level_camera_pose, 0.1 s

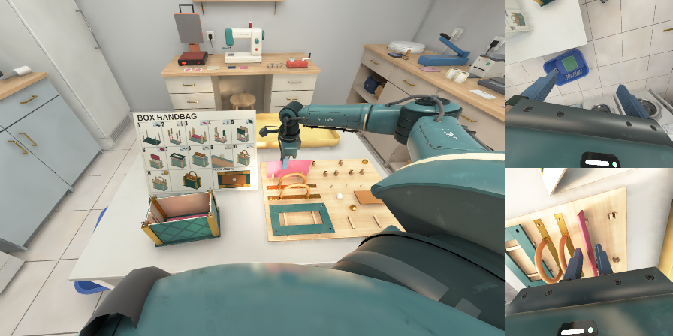R 121 489 501, 1 100 1, -4 -1 100, 24. L -547 154 125, 0 100 0, -39 0 -92, 110. Base. Head -29 46. Camera 580, 0 72 70, 100 0 0
R530622375501600501496499600024 L363538281500600500461500408110 B500500500 E500500

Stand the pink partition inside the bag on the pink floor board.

R530624375501600501496499600024 E501500
